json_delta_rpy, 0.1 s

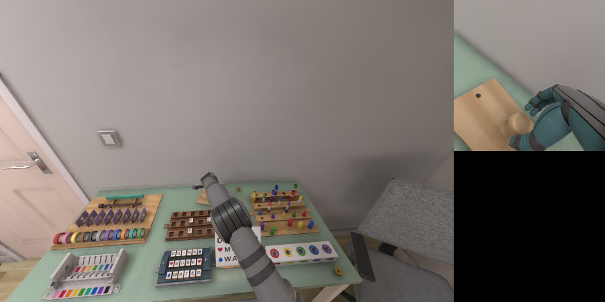R 643 172 60, -1 0 -100, 97 -24 0, 43, tips 12 11 105, 18 67 105, 3 67 105. Base. Camera 29 151 723, 84 -8 -53, -9 -100 0

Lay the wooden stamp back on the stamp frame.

{"arm": {"position": {"x": 0.0, "y": 0.1, "z": -1.6}}}
